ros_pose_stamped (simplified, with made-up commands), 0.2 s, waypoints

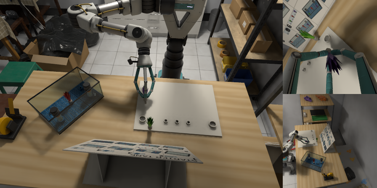R 552 -153 75, 73 12 -68, -66 -15 -74, 9, tips 0 -12 198, 9 4 199, -9 3 198. Base. Camera 1099 -83 795, -61 -10 -79, -14 99 -2
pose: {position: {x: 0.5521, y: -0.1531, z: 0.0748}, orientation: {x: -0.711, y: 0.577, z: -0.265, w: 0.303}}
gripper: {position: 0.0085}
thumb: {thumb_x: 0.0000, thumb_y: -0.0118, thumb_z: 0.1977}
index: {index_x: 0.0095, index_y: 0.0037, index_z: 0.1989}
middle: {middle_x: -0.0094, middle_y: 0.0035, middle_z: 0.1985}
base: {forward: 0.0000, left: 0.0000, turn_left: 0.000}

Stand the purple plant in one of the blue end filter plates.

pose: {position: {x: 0.5749, y: -0.2106, z: 0.1027}, orientation: {x: -0.762, y: 0.572, z: -0.212, w: 0.217}}
gripper: {position: 0.0004}
thumb: {thumb_x: 0.0000, thumb_y: -0.0081, thumb_z: 0.1961}
index: {index_x: -0.0025, index_y: 0.0006, index_z: 0.1949}
middle: {middle_x: 0.0015, middle_y: 0.0003, middle_z: 0.1945}
base: {forward: 0.0000, left: -0.0002, turn_left: 0.000}
